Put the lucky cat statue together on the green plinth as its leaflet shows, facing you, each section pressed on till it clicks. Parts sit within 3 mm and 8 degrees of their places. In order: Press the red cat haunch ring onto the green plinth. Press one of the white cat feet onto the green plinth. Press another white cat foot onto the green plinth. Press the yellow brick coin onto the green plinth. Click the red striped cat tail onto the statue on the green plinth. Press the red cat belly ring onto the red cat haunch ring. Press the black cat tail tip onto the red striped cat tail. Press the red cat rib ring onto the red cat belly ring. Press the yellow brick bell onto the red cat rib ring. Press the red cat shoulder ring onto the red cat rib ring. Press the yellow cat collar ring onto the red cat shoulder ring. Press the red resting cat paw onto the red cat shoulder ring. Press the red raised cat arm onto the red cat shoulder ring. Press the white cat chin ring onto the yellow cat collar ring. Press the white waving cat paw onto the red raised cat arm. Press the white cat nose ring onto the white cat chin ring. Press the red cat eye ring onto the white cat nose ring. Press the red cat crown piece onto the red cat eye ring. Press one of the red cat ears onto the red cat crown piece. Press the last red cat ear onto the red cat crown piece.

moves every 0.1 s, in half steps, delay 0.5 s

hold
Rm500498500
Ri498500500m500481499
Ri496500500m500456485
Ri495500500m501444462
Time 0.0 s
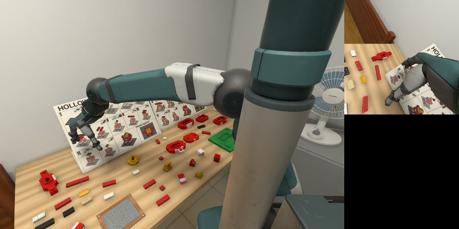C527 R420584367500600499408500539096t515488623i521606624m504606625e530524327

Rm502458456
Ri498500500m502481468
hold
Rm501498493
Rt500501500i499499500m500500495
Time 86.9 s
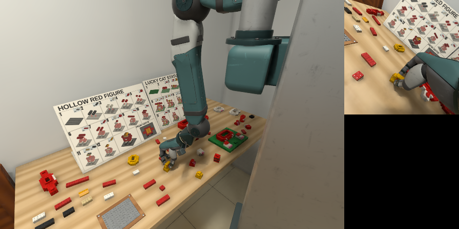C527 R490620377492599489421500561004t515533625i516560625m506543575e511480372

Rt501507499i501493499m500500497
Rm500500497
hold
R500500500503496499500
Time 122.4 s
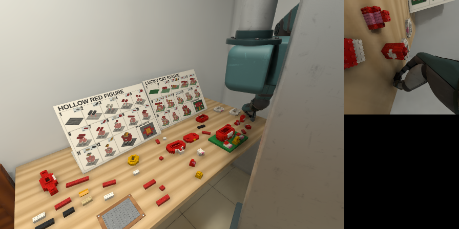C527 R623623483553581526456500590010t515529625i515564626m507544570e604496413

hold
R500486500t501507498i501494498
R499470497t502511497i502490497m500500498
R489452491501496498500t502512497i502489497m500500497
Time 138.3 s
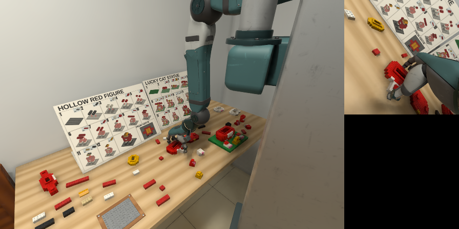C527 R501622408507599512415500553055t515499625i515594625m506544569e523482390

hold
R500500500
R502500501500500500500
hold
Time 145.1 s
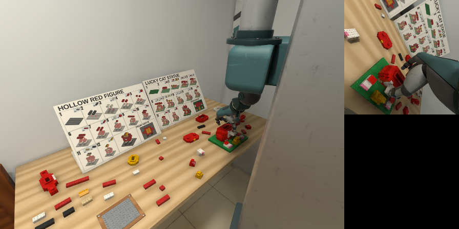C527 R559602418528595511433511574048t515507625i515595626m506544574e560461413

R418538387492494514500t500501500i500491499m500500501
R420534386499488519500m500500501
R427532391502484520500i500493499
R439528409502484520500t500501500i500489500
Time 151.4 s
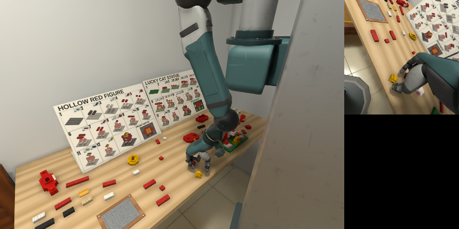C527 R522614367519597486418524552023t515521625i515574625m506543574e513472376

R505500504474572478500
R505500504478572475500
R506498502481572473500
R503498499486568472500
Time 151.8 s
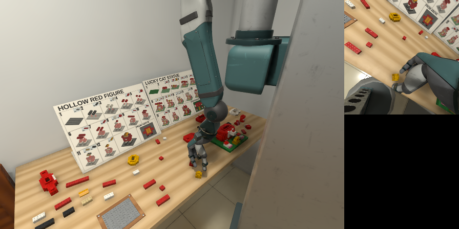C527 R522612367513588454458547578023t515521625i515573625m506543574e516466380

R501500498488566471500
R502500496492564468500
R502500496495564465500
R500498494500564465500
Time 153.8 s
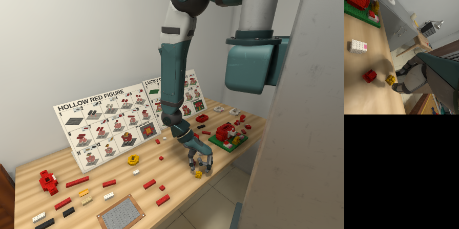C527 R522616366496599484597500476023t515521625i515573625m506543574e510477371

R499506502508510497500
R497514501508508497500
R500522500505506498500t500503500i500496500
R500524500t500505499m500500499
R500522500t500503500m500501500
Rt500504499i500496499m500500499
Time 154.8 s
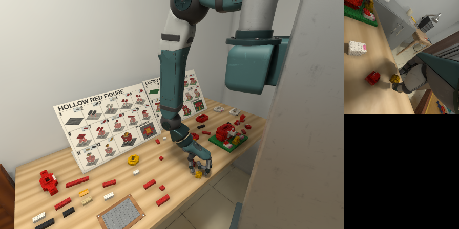C527 R522621366497599489595499470018t515524624i515570625m506543573e510482370

Rt500504500
Rt500503500i500496500
Rt500503500i500495500
Rt500501500i500498500
Rt500502499i500497499m500500498
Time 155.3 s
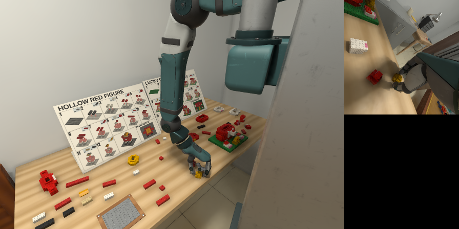C527 R522622367497599489595500470015t515526624i515568625m506543574e510483370

Rt500505499i500495498m500500497
Rm500500497
Ri501496499m500500497
Rm500500497
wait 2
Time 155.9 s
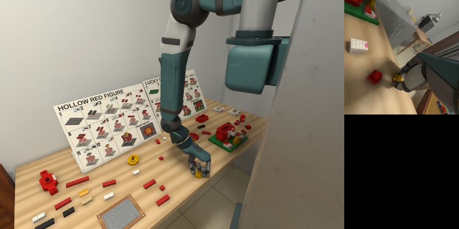C527 R522622367497599489595500470011t515528624i515564625m506543573e510483370

R501502503485486505500
R502502505471470507500
R501504509460462507500
R499504508458462506500
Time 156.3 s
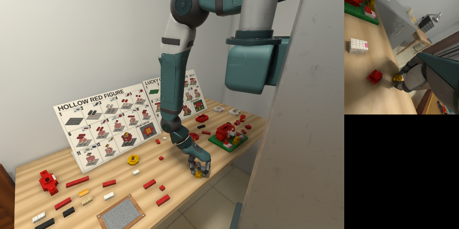C527 R522622367497599489595500470011t515528624i516563625m507543570e510483370

R497506507459466504500
R498506506462474501500
R498504504477484499500
hold
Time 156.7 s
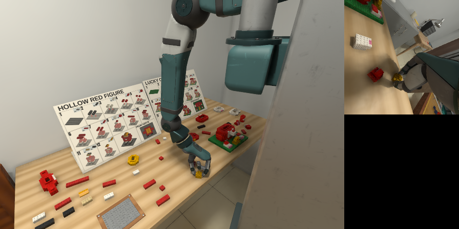C527 R522622367496597476599500483010t515528624i516564625m507543569e512484373

hold
R501486498t501506499i500494499
R502470501501500503500t502510498i501490498m500501498
R511456511496496514500t502511497i502489497m500500497
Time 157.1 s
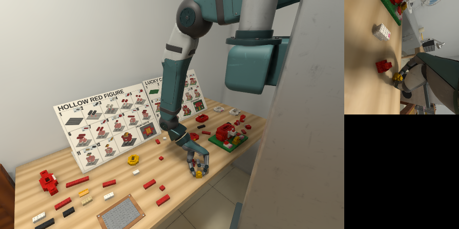C527 R522622367503586450600500505010t515529624i516564625m507543569e514491375

R522450520491490527500t501511497i502489497m500500497
R536452533487484542500m500500497
R545458543486476553500
R549464549492470560500m500501498
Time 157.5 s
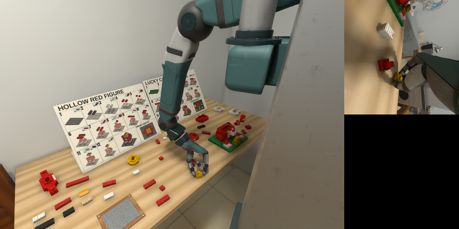C527 R522621367503586449600500506010t515529624i515564625m507543569e514488376

R551468550499464558500
R549472549506458557500
R549476549515454552500
R547476548522448546500
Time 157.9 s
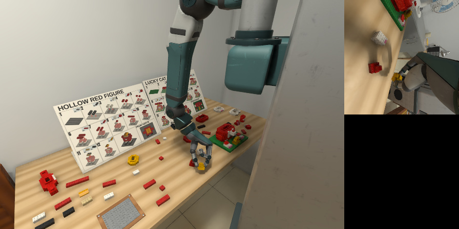C527 R526611372489581442596523513010t516529624i516563626m507544565e521471387

R545478547527444540500
R545478547532440533500
R545480547537438525500
R542480548542436518500
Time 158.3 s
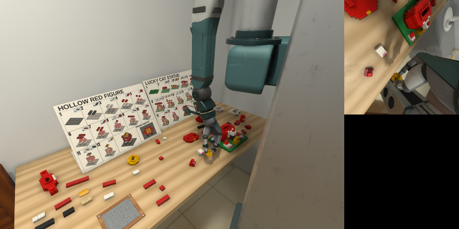C527 R536605383473573437572559537010t515529624i516563626m507545564e537459400

R543482547544434510500
R544484545545434502500
R545486543547436496500
R544488540549436488500
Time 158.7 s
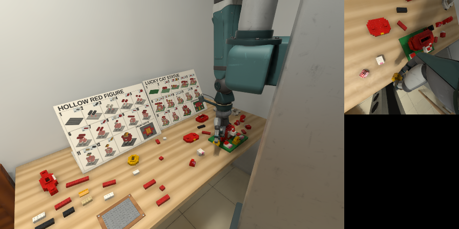C527 R546600393478578441533563570010t515529624i516563626m507545564e551452407

R542492539549438482500
R540498539550440475500
R539502536547446472500
R537510531543454470500
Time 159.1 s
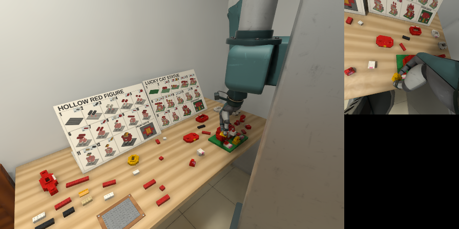C527 R556597404496592461491538592010t515529624i516563626m507545564e561451411

R530518526535462474500
R521528518526474480500
R512534512516486487500
R507524505507494494500
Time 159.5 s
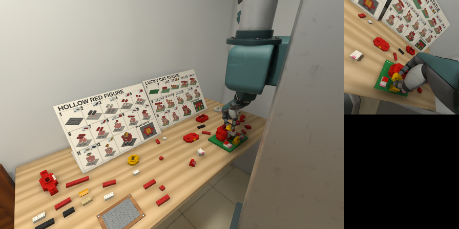C527 R565596413518598498454510588010t515529624i516563626m507545564e567456414

R504510502503498497500
hold
hold
R499502502499502502500
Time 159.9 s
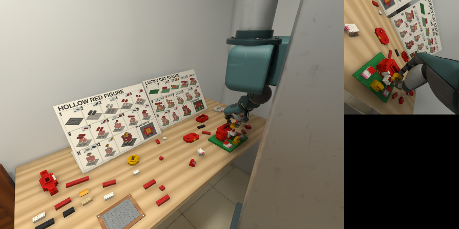C527 R570600419531592525436501577010t515529624i516563626m507545564e569468416

R499508502498504504500
R500510500
R500508500
R500508500
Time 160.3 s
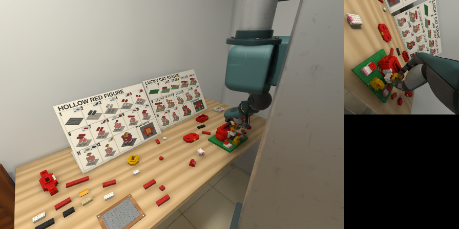C527 R571602420532590528434500575010t515529624i516563626m507545564e570470416

R500508500
R501508498
R501508498
R501508498
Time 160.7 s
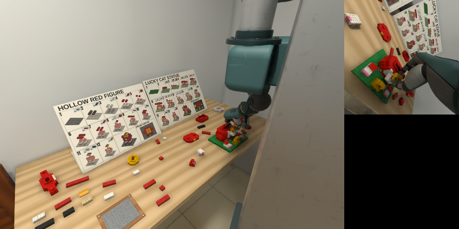C527 R571604420532591527436500576010t515529624i516563626m507545564e570471416

R501508498t504511498m500500499
hold
hold
R498502499
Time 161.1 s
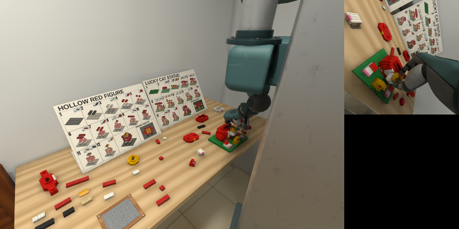C527 R571605420532591527436500577010t514529624i515563625m507545564e570472416

R498500499
R502500496
hold
R503504497
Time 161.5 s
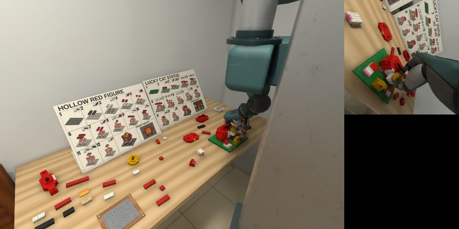C527 R571605420532591527436500577010t514530624i515563625m507545563e570473416

R504502502
R503500503
R500500504
R498500504
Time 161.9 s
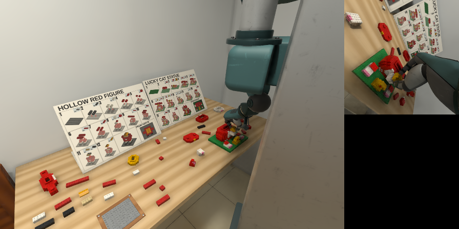C527 R571604420532591527436500577010t516529625i516563626m507545563e570472416

R498500504
R497500503
R495500502
R496500500500498500500
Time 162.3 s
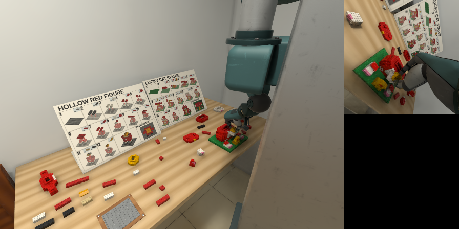C527 R571605420532591527436500577010t517530625i516563626m507545563e570472416

R496500498
R499500497
R500500496
R502500496t500512496
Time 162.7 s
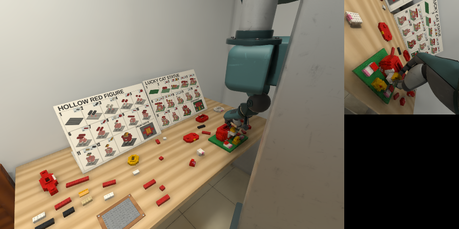C527 R571605420532591526436500576010t517529625i516563625m507545563e569472416

R503500497
R505500498500502500500
R504500500
R502502501
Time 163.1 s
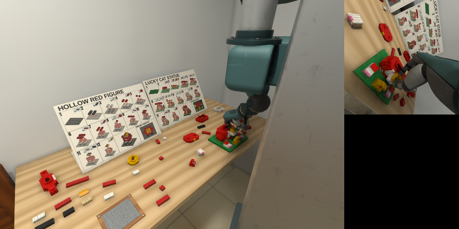C527 R570605420532591527435500576010t516529625i516562625m507545563e569472416

R499502502
R499504502
R499504502
hold
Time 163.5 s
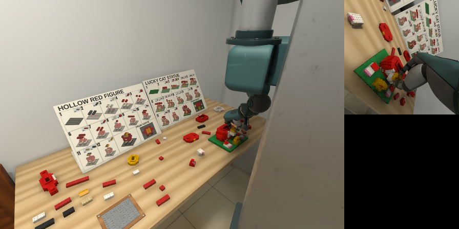C527 R571605419532591527436500576010t516530624i516564626m507545563e570472416

hold
R502508501t502517495i502483494m500500501
R502512501t503525491i504475490
R500516500t503526491
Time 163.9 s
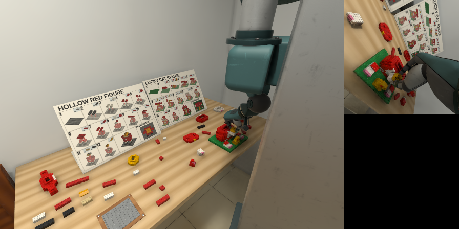C527 R571605420532591527436500576010t515530624i516563626m507545563e570473416

R500520500
hold
R501518503i505475490m500500499
hold
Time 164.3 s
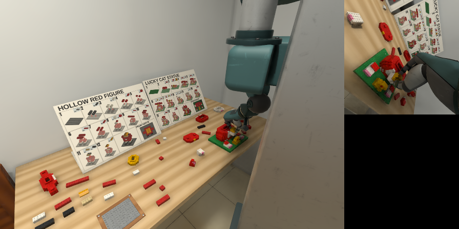C527 R571606420532591527436500577009t515530624i515563625m507545563e570473416

hold
R501506503
R501498503t503519494i504481493
R499496502t500507498i501493498
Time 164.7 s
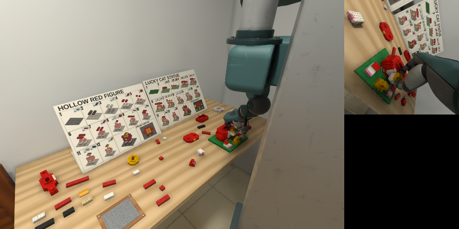C527 R571606420532591527436500577009t514530624i515562625m507545563e570474416

R500496500t499499500i499501500
R500498500t498497500i498503500
Rt499495500i500505500
Rt499495500i500506500m500498503
Rt500496500m500498507
